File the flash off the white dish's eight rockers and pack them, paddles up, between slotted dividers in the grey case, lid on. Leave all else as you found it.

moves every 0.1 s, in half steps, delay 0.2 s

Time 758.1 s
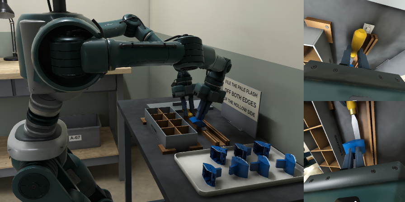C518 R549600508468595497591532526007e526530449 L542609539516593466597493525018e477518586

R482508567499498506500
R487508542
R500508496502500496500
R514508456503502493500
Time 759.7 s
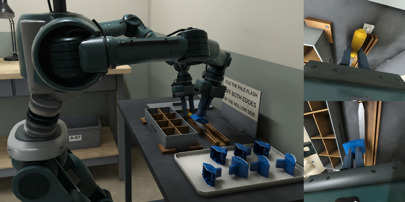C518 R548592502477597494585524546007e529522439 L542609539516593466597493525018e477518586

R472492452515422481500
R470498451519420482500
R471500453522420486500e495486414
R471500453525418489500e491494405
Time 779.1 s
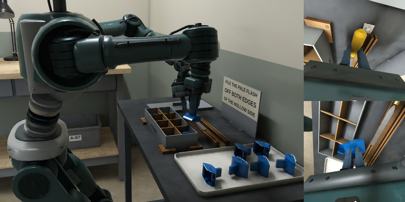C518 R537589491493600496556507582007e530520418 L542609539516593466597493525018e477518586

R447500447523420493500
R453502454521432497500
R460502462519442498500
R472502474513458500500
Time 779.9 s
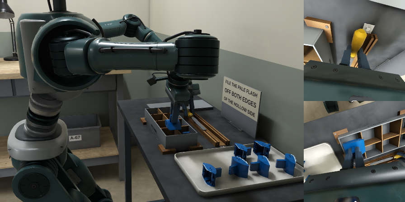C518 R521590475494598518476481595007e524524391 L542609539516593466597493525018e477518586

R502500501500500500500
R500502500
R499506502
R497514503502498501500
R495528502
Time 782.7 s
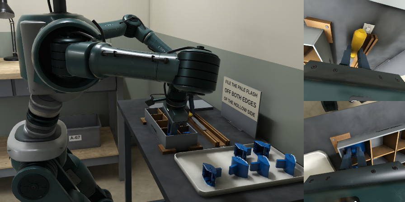C518 R520605475494598520474479594014e524530392 L542609539516593466597493525018e477519586

R527452488496534498500
R540468485496554498500
R551484484495572496500e495482491
R561496482493584497500
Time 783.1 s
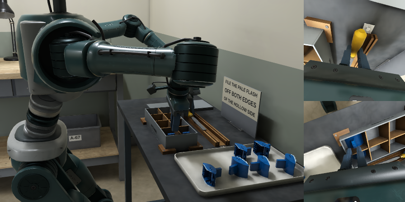C518 R524594473498598520491480598014e523525388 L542609539516593466597493525018e477519586

R563504483490590498510
R566506482490592498500
R564506481490592498500
R564506481491592500500e513494530 L499508502
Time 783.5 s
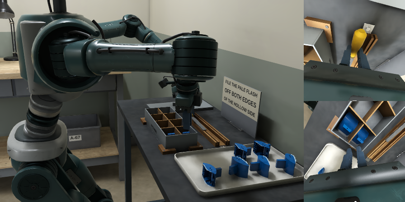C518 R536593469512599511549484586020e523523390 L542609539516593466597493525018e477518586

R563506483490592502500
R566506482492592503500
R564506481491592505500
R564506481491592505500
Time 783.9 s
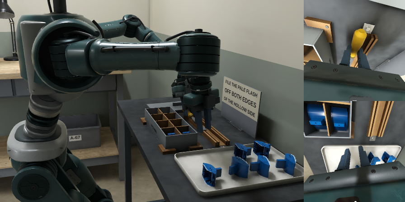C518 R549594465514599496592488538024e526523397 L542609539516593466597493525018e476519586

R561506482493590506500
R564506481495592506500
R564506481497590507500
R563506483496590509500
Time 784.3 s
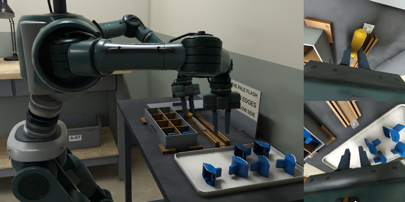C518 R561595462505599485598492481024e528525403 L542609539516593466597493525018e476519586

R562508480498588510500
R559508483498582508500
R551508484499570506500
R535506490498550504500
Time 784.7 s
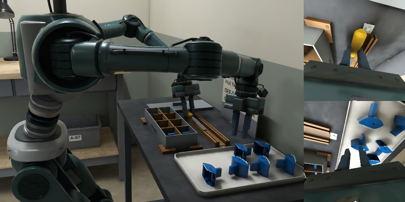C518 R575596457487598486561497421024e530530414 L542609539516593466597493525018e476519587

R526506492499534502500
R512504497500516500500
hold
hold
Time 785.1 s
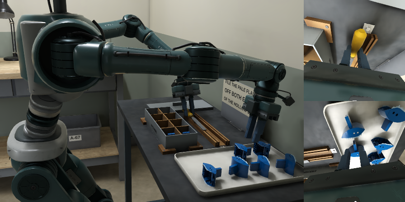C518 R582597455480598492531498405024e531532419 L542609539516593466597493525018e476519587

R503500499
R503500499500500500500 L499510502
R500504500500500500495
R496514500
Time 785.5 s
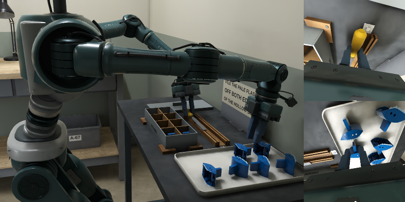C518 R582597455480598492531498405024e531532419 L542609539516593466597493525018e476519587

R493528497501500503500
R488544497500500504500
R488550497
R490542498499500502500
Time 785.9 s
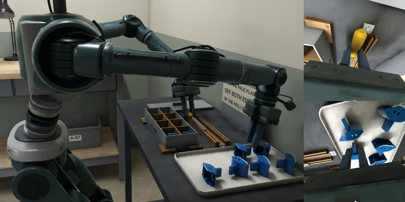C518 R581602455479597492530499405019e531535419 L542609539516593466597493525018e476519587

R495528497
L499508502
hold
R500500500500500500481
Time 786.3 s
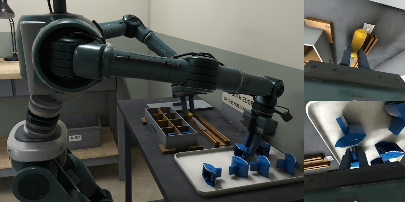C518 R579608454478597492530499405019e530538418 L542609539516593466597493525018e476519587

hold
hold
hold
hold
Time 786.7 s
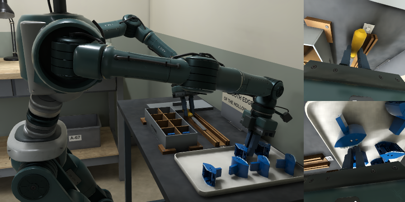C518 R579608454478597492530499405007e530538418 L542609539516593466597493525018e476519587

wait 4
R502500501
hold
hold
R500488500
R499474502500498500500
R499458506500494500500
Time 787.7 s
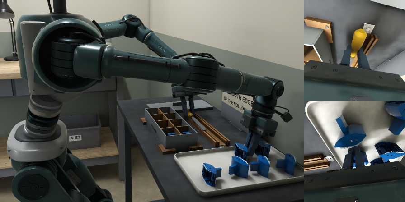C518 R579608454478597492530499405007e530537418 L542609539516593466597493525018e476519587

R494452513500486500500e502466496 L499510502
R487452529500472500500
R476460546500454500500
R467476566504436495500
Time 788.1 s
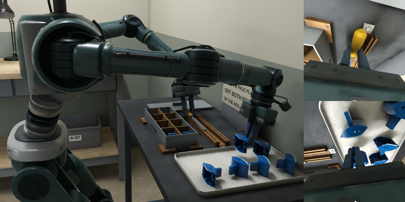C518 R578598457480597490540499408007e531531417 L542609539516593466597493525018e476519586

R464490574510426487500
R462498577519424478500
R464498574529428471500
R466498570541434468500
